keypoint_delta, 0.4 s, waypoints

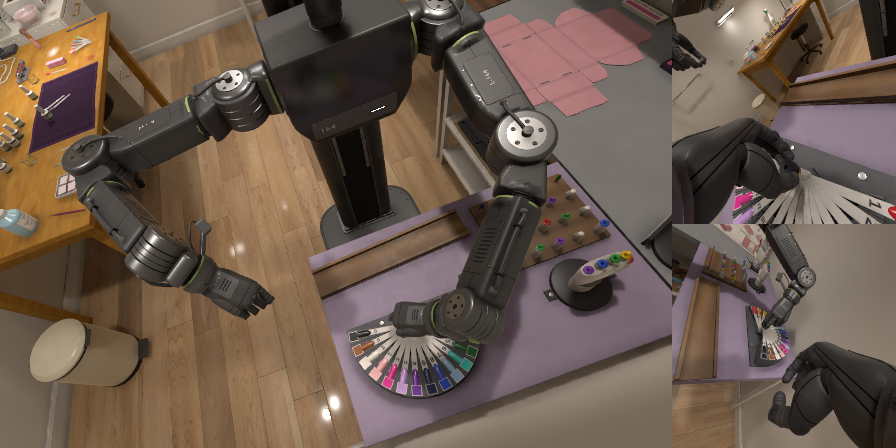R -276 598 190, 0 100 0, 92 0 -39, 6, tips 15 26 91, 15 53 92, 5 37 62, -8 34 56, -18 33 50. L 6 738 166, 0 100 0, 97 0 -24, 14, tips 12 -26 104, 20 -52 105, 5 -54 105, -8 -36 47, -18 -35 43. Base. Camera 809, -18 86 48, 98 20 0

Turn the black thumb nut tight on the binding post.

R500500500t500500500i500500500m500500499r500500499l500500500 L500501500506499507495499492t500502500i499497500m500497500r500501501l500500500 B500500500
